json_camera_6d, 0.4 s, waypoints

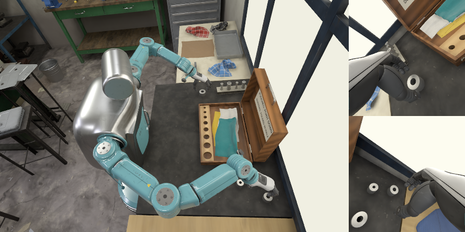R 357 307 847, 12 63 77, 94 17 -29, 60, tips 15 10 124, 21 85 125, 4 84 125. L 182 -181 1351, 12 62 77, -99 3 13, 62, tips 15 -9 124, 21 -85 125, 4 -86 125. Base. Camera 1005, -12 -63 -77
{"right": {"position": [0.357, 0.307, 0.847], "rotation": [0.312, -0.756, 0.576, 0.943, 0.170, -0.287], "gripper": 0.060, "thumb": [0.015, 0.010, 0.124], "index": [0.021, 0.085, 0.125], "middle": [0.004, 0.084, 0.125]}, "left": {"position": [0.182, -0.181, 1.351], "rotation": [-0.062, 0.781, -0.622, -0.991, 0.027, 0.133], "gripper": 0.062, "thumb": [0.015, -0.009, 0.124], "index": [0.021, -0.085, 0.125], "middle": [0.004, -0.086, 0.125]}, "base": [0.000, 0.000, 0.000]}

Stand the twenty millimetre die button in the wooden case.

{"right": {"position": [0.357, 0.307, 0.847], "rotation": [0.312, -0.756, 0.576, 0.943, 0.170, -0.287], "gripper": 0.060, "thumb": [0.015, 0.010, 0.124], "index": [0.021, 0.085, 0.125], "middle": [0.004, 0.085, 0.125]}, "left": {"position": [0.186, -0.163, 1.372], "rotation": [-0.054, 0.780, -0.623, -0.991, 0.034, 0.129], "gripper": 0.062, "thumb": [0.015, -0.008, 0.124], "index": [0.021, -0.085, 0.125], "middle": [0.004, -0.086, 0.125]}, "base": [0.000, 0.000, 0.000]}
